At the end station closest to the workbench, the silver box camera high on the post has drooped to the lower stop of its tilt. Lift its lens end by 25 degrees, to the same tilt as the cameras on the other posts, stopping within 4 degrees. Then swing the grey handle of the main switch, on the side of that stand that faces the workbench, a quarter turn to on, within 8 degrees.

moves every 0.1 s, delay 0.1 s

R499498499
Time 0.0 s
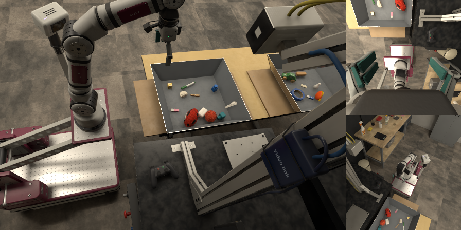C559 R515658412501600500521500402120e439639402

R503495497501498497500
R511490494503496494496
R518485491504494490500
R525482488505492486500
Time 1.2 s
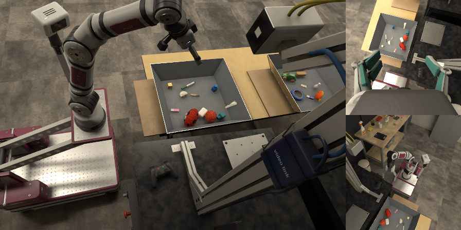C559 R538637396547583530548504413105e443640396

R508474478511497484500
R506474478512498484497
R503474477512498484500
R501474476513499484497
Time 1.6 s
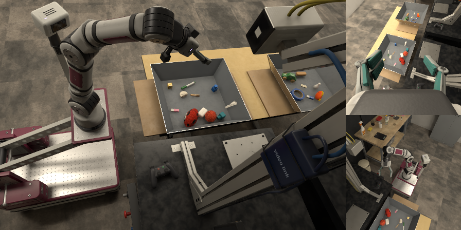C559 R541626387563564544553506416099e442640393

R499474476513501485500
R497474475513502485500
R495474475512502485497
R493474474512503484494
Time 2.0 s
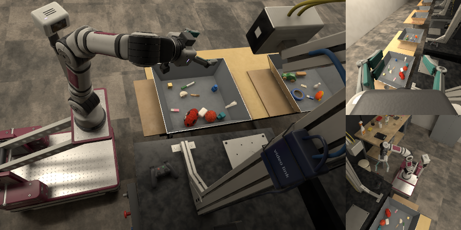C559 R541616376575539553554509416093e439640390

R492474474512504485500
R490474475512505485500
R490475475512506485500
R488475474511507485495
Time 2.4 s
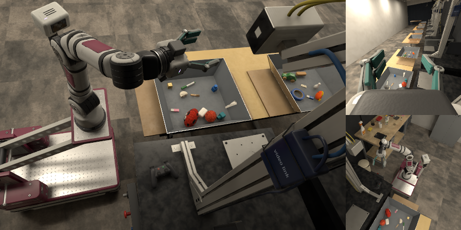C559 R537605364585512552551510415090e435639390

R488476474510507485500
R488476475510508485500
R488477475509509485497
R488477475509509485495
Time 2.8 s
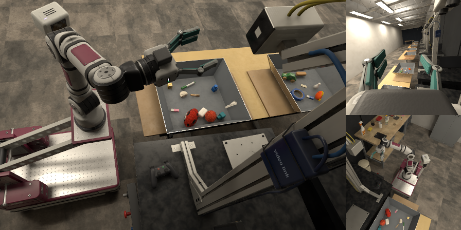C559 R532595353589484542544513411082e430639392

R488477476508509485500
R490478476507510486497
R490478477507511485500
R491478478507512485500
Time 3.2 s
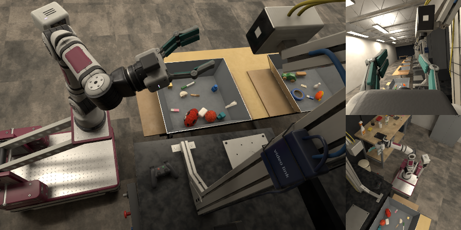C559 R527586342588461526534514407077e427639395

R492481480506511487500
R494485484504509489500
R495489489503506492500
R497493494502503496500
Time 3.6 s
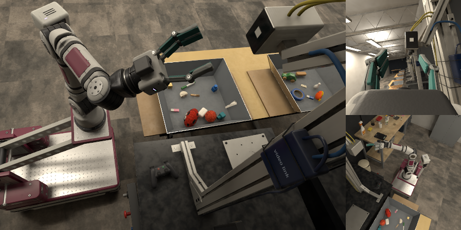C559 R524579335582444511523515404077e425638396

R498496498
hold
R498498500
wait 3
R498498500
R497497500
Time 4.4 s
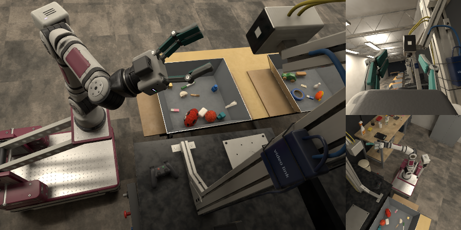C559 R524578334581442509522516404077e425638396

hold
hold
hold
R507493498500501499500
R515487495499501499500
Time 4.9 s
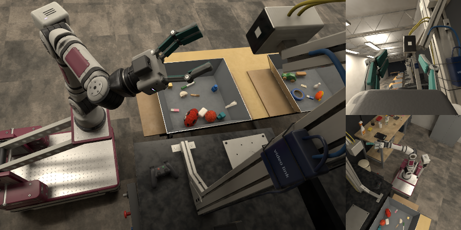C559 R524577334581442509522516404077e425638396

R523482493
R526479491499500499500
R528479493499500499500
R527480495499500499500
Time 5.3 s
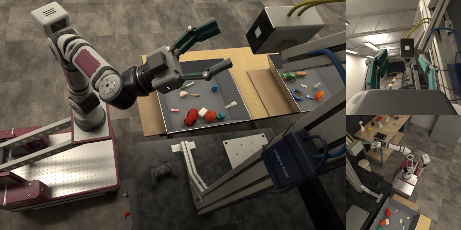C559 R533571331581442509521514403077e434639389

R525479499
R521482501
R515485502
R510490502
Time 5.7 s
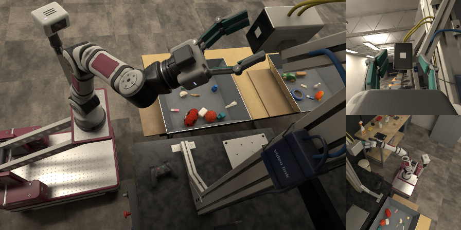C559 R544563329581442510521513403077e446643381

R503494501
R500497501
hold
R498498501500500500462
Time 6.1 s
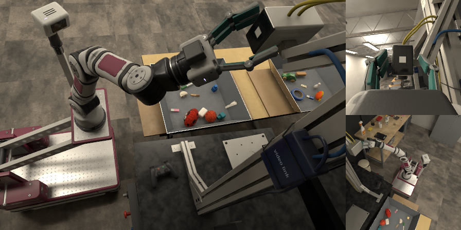C559 R548561330581442510521513403077e450644379

hold
hold
hold
hold
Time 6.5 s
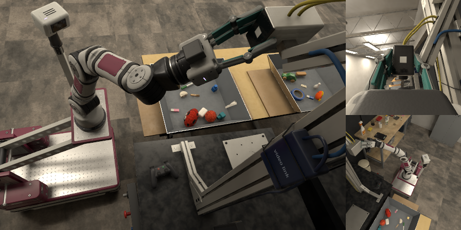C559 R547561330581442510521513403050e449644379

R499497499504500501500
R499495498510500502500
R499493498515500503500
R500491498518500504500
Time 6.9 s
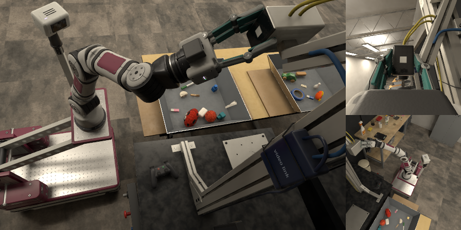C559 R547560330581442507521518404050e449644380

R500491497520500505500
R500491497521500505500
R501491496521500505500
R501492496521500505500
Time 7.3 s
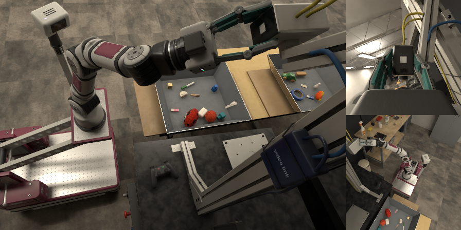C559 R548557329584447492519543412050e447643383

R500492496520500505500
R500493495519500505500
R500494496515500504500
R500495497510500502500
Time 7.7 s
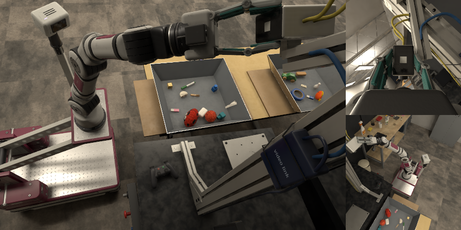C559 R548554327587456479516567428050e450644382

R499497499
R499498501499500500500
R499500503493500498500
R498502504488500497500
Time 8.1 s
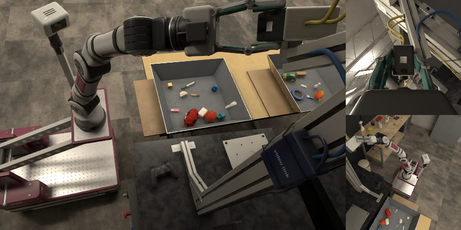C559 R548554326588459476515572433050e452644381

R498502505486500496500
R498502504488500497500
R499501503492500498500
R499500502496500499522
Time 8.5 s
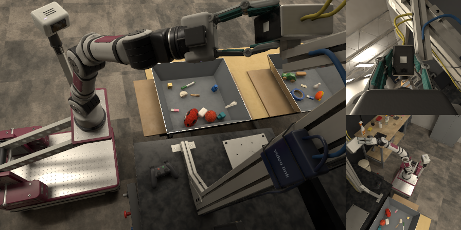C559 R548555328586452484517558420050e448643383

R499499501498500499500
hold
hold
hold
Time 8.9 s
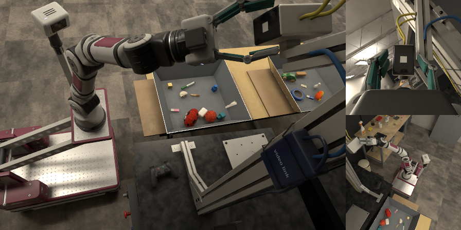C559 R548556328585450486518554418072e447643383

hold
R487505502
R474513504
R462520505501500501500
R462529503502499504500
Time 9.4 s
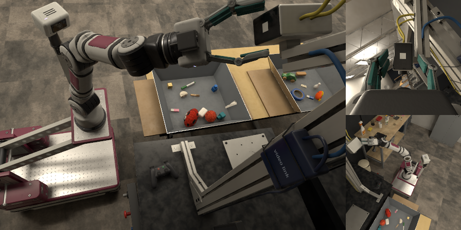C559 R543559329585450486518554418072e440640388

R465536497505499507500
R471542490508499509500
R477546486510498511500
R480548485511497513500
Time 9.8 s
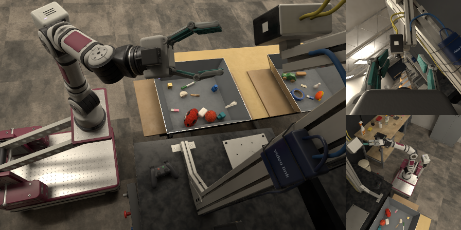C559 R528575328589458483515562423072e423638399

R480548484511498514500
R480549483511498513500
R480548484511498512500
R480548485511499512500
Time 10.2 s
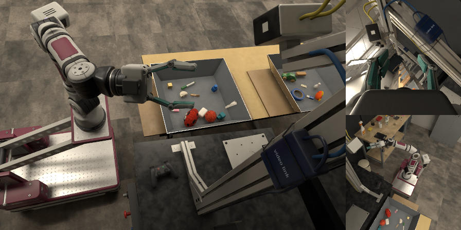C559 R519597321595477481505576435072e416639403

R480550486512500512500
R480549487512500511500e499500505
R481549486512500511500
R480550486512501510500
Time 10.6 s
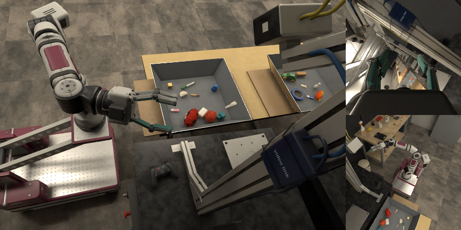C559 R511618316598496479493586449072e413639405

R481549488512501509500
R481549488512501509500
R481551488513502509500
R481550489513502508500
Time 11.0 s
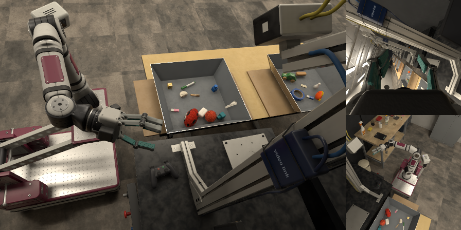C559 R502641310597512478481592466072e413639405

R481550489513503507500
R482551490513503507500
R482551490513503507500
R482551491514503506500
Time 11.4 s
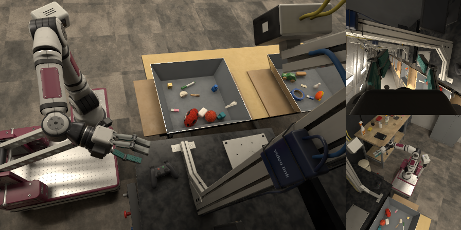C559 R495663306594526478471595485072e415639403

R482550492514503505500
R482550492513503504500
R483551492513504504500
R484551493514504504500
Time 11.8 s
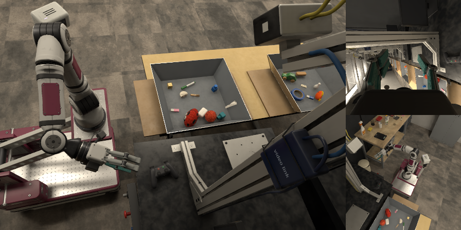C559 R487686302591536481464593506072e420638397

R484551494514503503500
R483552494514503502500
R484552495515504502500
R484550496515504501500e520509462
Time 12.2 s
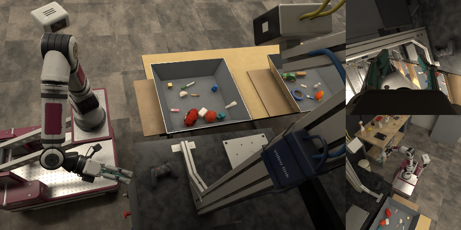C559 R480709300589543484462588527072e428640385

R484552496515503500500e519513457
R484552496515504500500e519517453
R486551497515503500500
R486551498515503499500
